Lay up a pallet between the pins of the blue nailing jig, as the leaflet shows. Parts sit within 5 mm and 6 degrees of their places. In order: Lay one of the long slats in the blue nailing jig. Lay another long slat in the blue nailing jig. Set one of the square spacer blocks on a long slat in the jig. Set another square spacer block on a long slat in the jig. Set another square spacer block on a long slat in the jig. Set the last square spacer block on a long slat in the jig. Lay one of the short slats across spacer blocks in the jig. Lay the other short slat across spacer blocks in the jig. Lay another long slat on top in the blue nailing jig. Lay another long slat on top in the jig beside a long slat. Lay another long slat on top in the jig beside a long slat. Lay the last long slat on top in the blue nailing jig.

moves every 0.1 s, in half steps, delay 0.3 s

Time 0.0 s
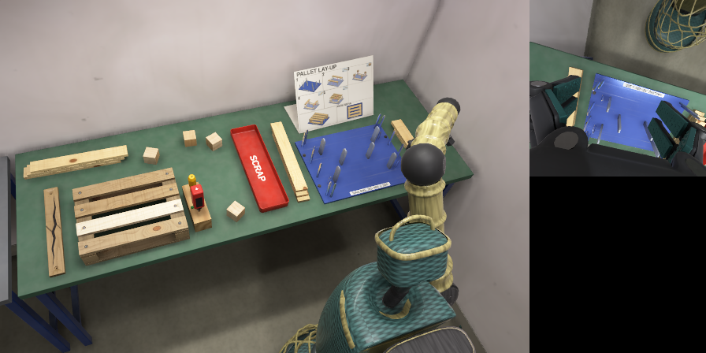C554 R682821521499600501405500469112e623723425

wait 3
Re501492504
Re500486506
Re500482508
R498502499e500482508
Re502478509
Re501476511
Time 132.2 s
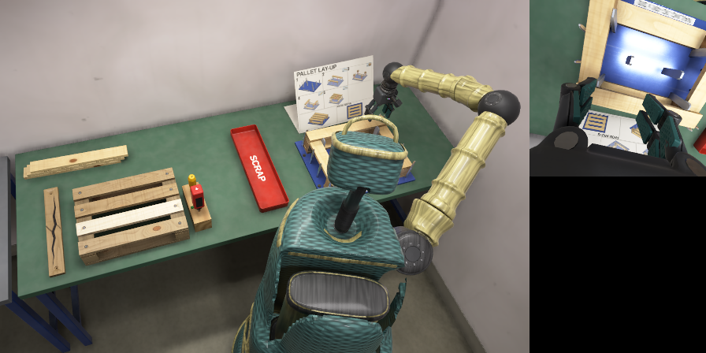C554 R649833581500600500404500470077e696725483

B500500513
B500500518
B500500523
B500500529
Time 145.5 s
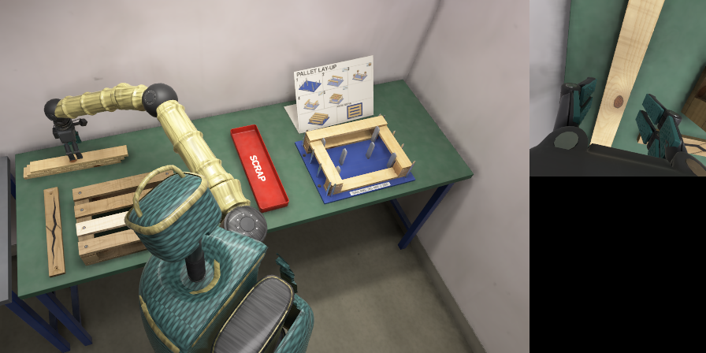C554 R325868540501600500528499404077e431763511

R502522499
hold
R500502500
R500498500500500500465
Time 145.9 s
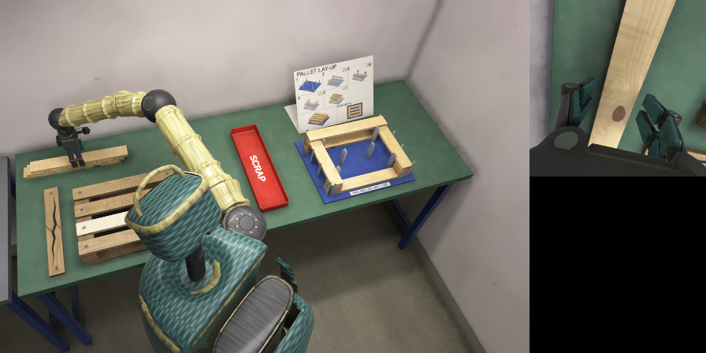C554 R325877539500600500528500404077e430768511

hold
hold
hold
hold
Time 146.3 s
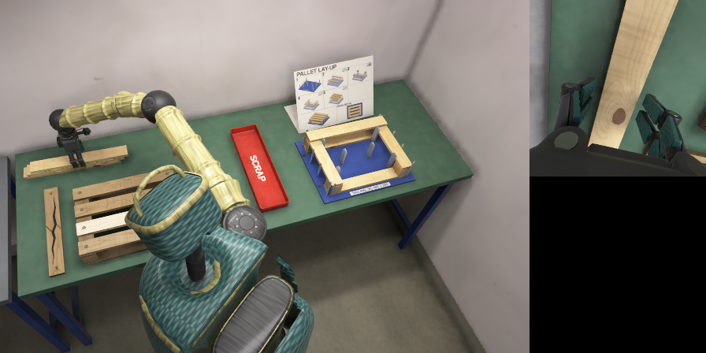C554 R325877540500600500528500404065e430768511

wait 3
R499492498
R499482498
R502464499500498500500
R504448499500494500500
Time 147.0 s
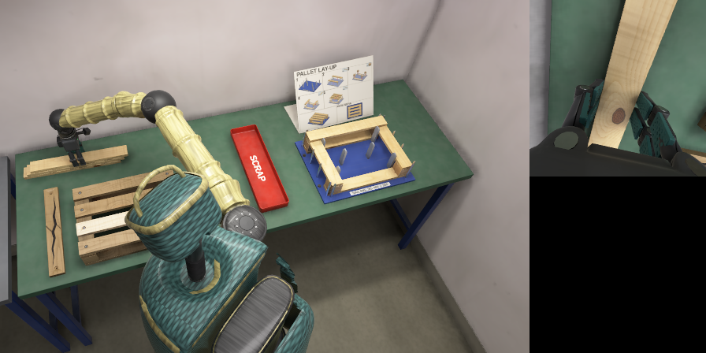C554 R325877540500600500528500404055e430768511

R511436501500486500500
R520434502500478500500e535462513
R533438507500472500500e546466520
R546446510499468498500
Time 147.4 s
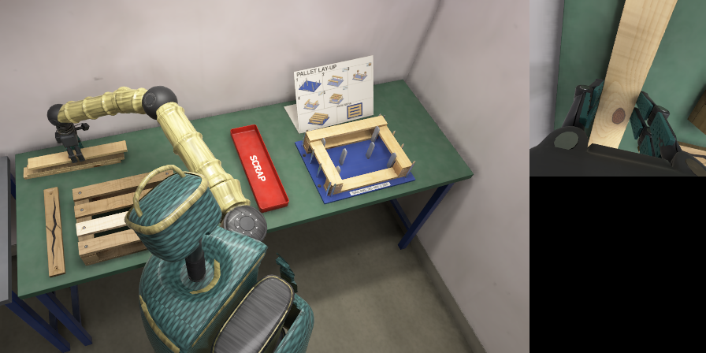C554 R327867540500600500533500406055e433761512

R554456511497468500500
R563464512499468498500
R565474513500468500500
R564482514500470500500
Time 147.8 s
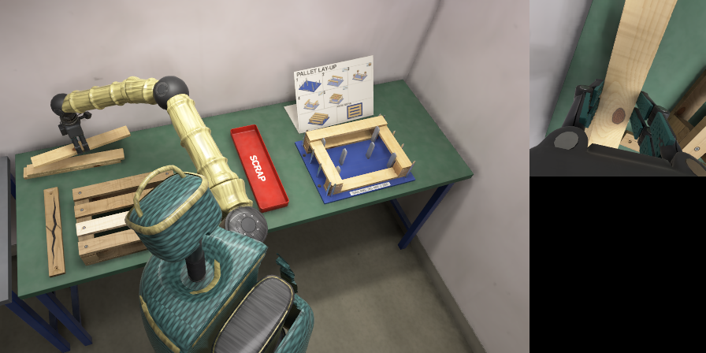C554 R336856542500600500554500416055e445753516

R558490513499476498500e558496523
R551494511499484498500
R538498506499492498500
R522498503
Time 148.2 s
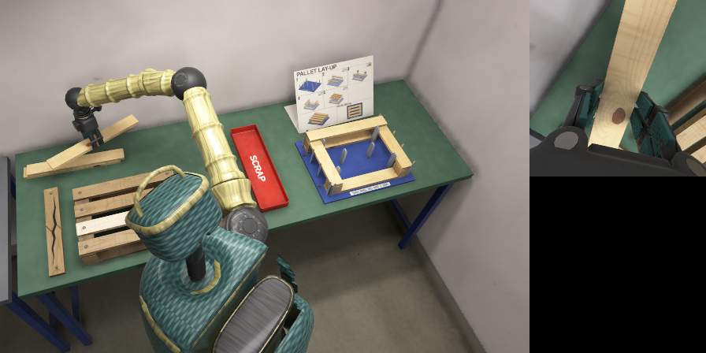C554 R349852545499600500571501430055e459749522

R510498500
R504498499
R500498500
R499498498
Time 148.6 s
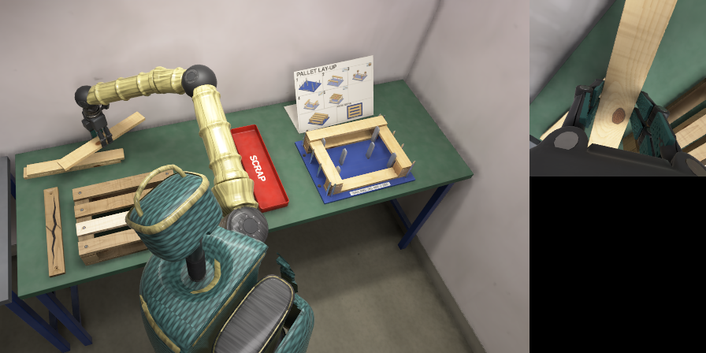C554 R355852547500600500574500433055e464749523

hold
hold
R500496497
hold
hold
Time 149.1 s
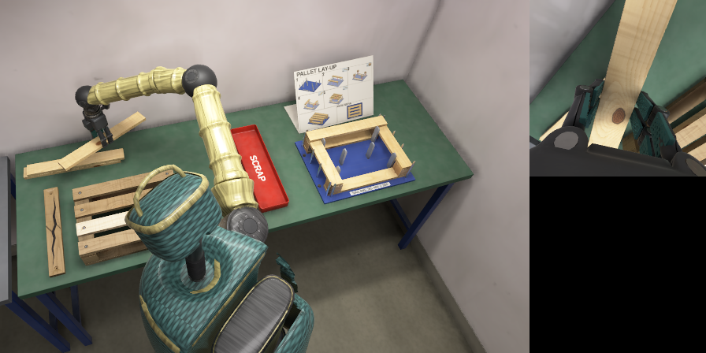C554 R355852547500600500574500433055e464749523

hold
B500500498
B500500491
B500500482
B500500473
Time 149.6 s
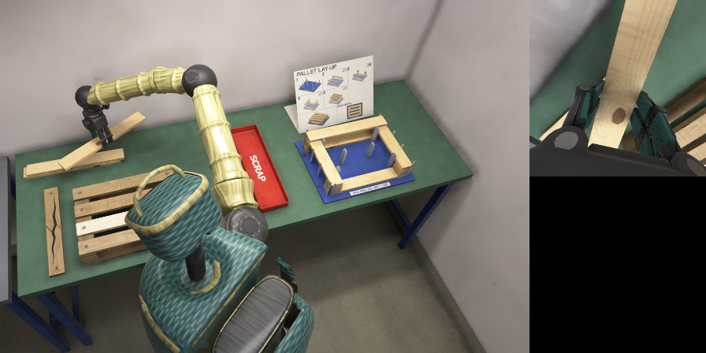C554 R356852547500600500574500432055e465749523

R504496502 B500500465
B500500456
B500500448
R501498499 B500500441
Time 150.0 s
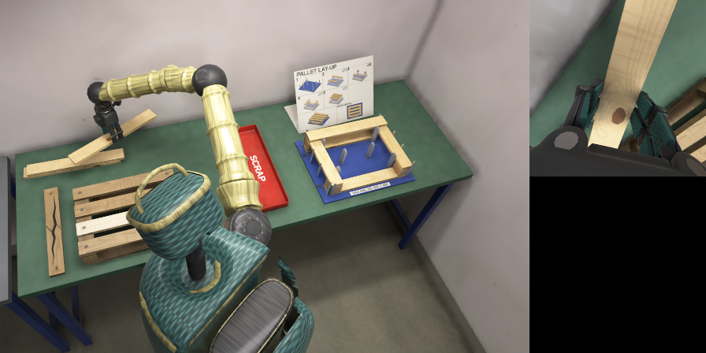C554 R371851556500600500568500427055e478749524

R504498498 B500500434
B500500430
B500500425
B500500422
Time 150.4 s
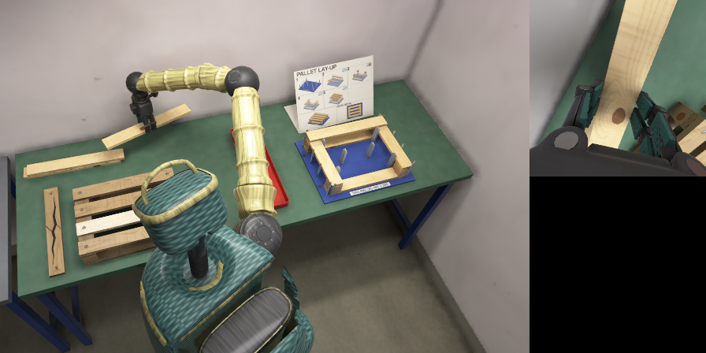C554 R409852573500600500555500416055e509749523

R501496498 B500500420
B500500418
B500500418
B500500420
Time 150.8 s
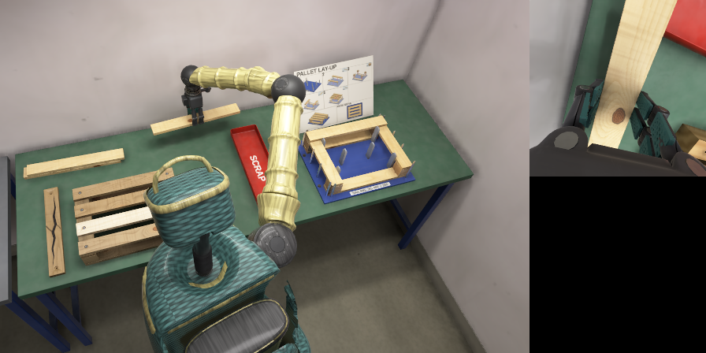C554 R464851585500600500534500406055e549749513

B500500422
B500500424
B500500429
R496498500 B500500435
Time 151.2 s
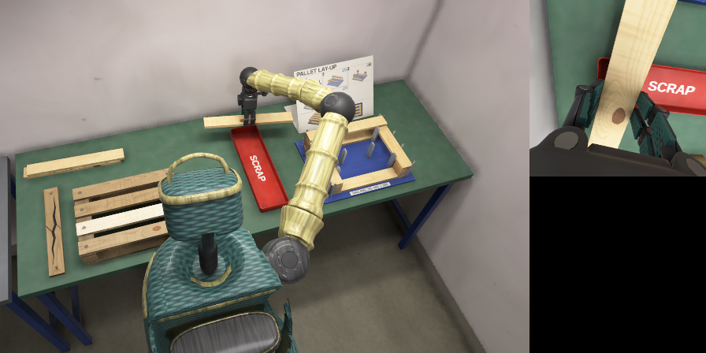C554 R521851583500600500510500400055e586749493

B500500442
B500500448
B500500456
R496498500 B500500463
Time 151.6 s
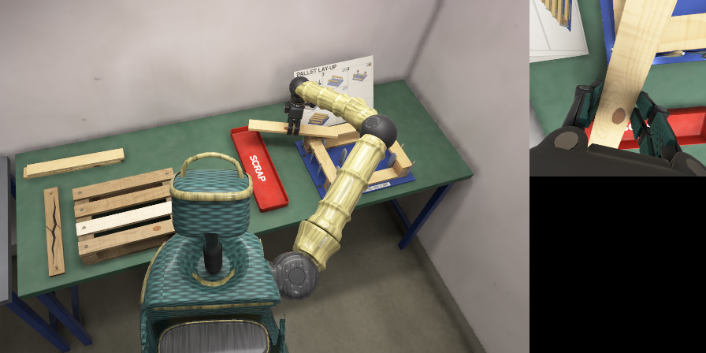C554 R567851571500600500490500401055e613749470

B500500472
B500500482
R496498501 B500500491
R494498501
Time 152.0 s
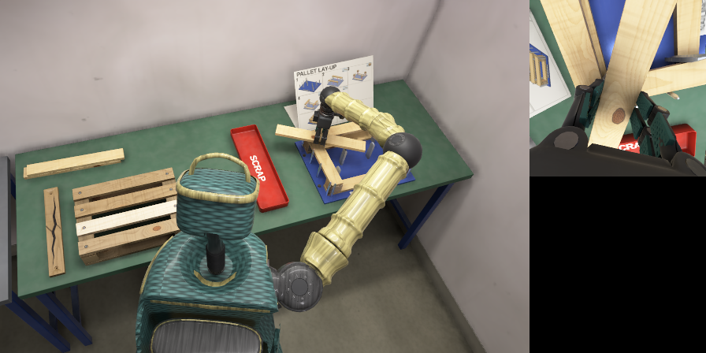C554 R591851561500600500478500402055e625749455

hold
hold
hold
R508498501
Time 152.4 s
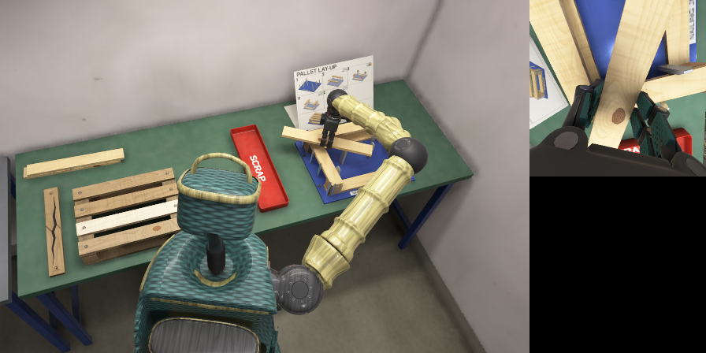C554 R594852559500600500477500403055e627749453

R517498504500498500500
R531496507500490500500
R544496511500482500500
R554498512500476500500
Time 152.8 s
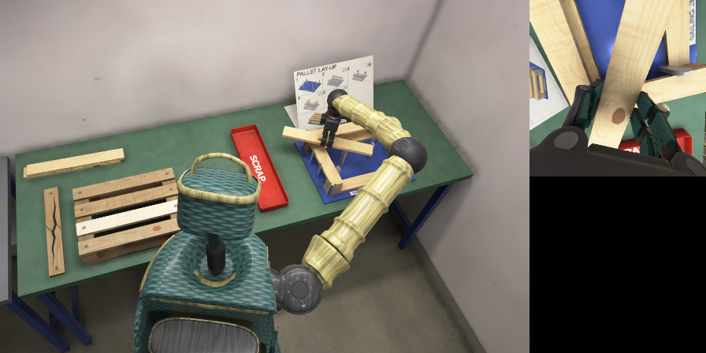C554 R596851559500600500478500403055e627749453

R559498513500470500500
R561496515500466500500e515526494
R563494515502466500500e516526496
R565496512502466498500e512520496
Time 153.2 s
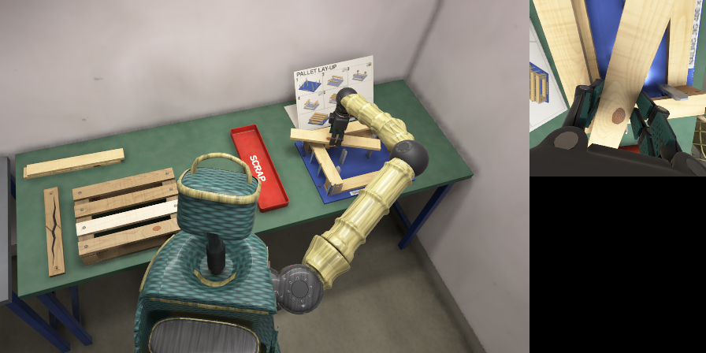C554 R607851562499600499496499400055e629752452

R561496513500468498500e508522499
R554496512500474500500e505520503
R550498511500480500500e503518504
R538496508502488500500
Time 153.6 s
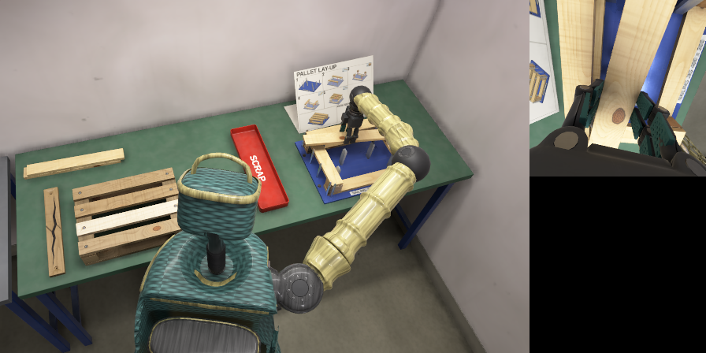C554 R621850566500600500522500402055e632758451

R523498507
R509500503500500498500
R500502500500500498500
R498502500
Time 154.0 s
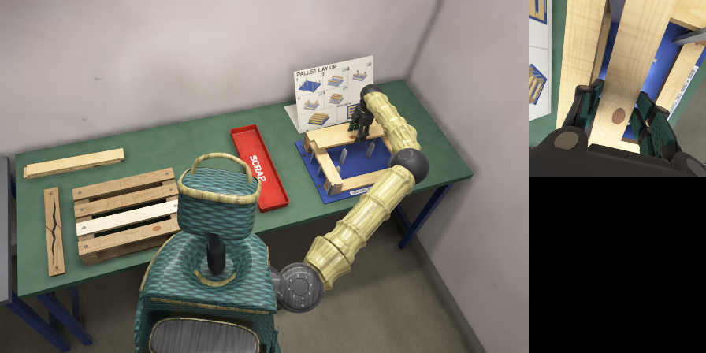C554 R630850568499600500531501405055e632761452

hold
R498498498
hold
hold
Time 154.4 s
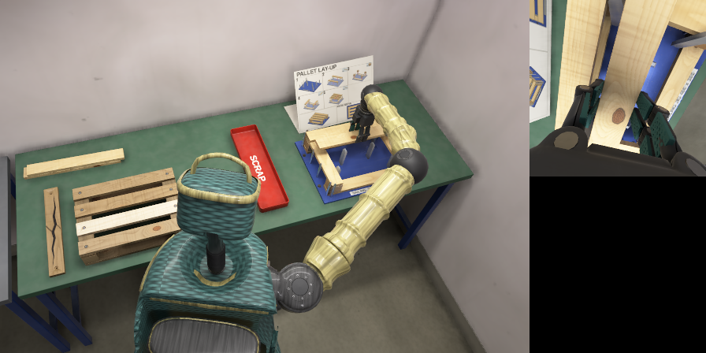C554 R630851568500600500531500405055e632761452

hold
R496504503
R495512505
R494520503
R496522501
R496520499
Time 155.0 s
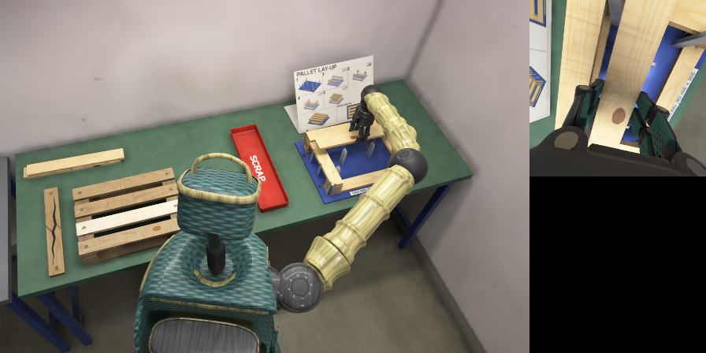C554 R630852568500600500531500405055e632762453

R498518500
R498520500
R498520500
R498516500
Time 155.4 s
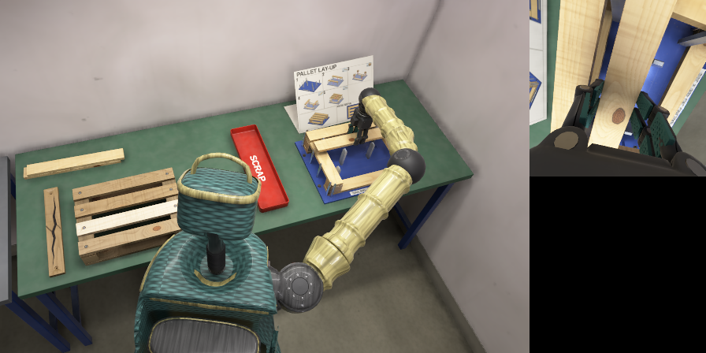C554 R629857569500600500531500405055e631764454

R498510500
R498504500
R498502500
hold
